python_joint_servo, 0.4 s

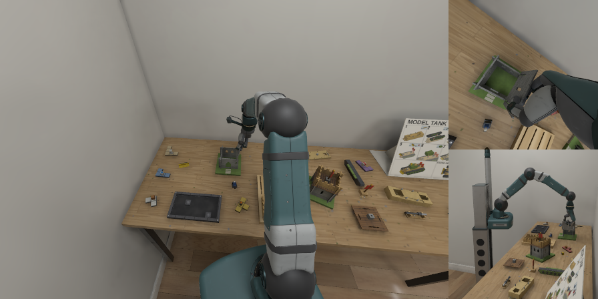R joints 11 38 86 56 19, 584 -73 929, -52 30 -80, 70 -40 -60, 0, tips 34 37 106, 20 41 106, 6 43 74. Torso joints 598. Base. Camera 19 154 1552, 68 -17 -71, -24 -97 0
arm.servo_j([0.187, 0.658, 1.493, 0.984, 0.334])
arm.gripper.move(0.000)
arm.move_thumb(0.034, 0.037, 0.106)
arm.move_index(0.020, 0.041, 0.106)
arm.move_middle(0.006, 0.043, 0.074)
torso.move(0.598)
base.move(0.000, 0.000, 0.000)

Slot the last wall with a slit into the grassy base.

arm.servo_j([0.183, 0.672, 1.500, 0.962, 0.338])
arm.move_thumb(0.030, 0.038, 0.105)
arm.move_index(0.020, 0.040, 0.106)
